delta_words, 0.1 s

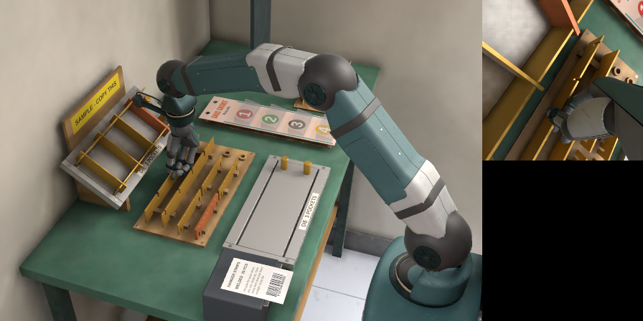R -152 883 1046, -24 79 -56, 44 60 66, 0, tips 37 59 115, 21 48 122, 5 40 110. Camera 926, 0 63 78, 100 0 0

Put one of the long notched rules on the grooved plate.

R up 15 tipaway 0t491498502i500499500m500501500
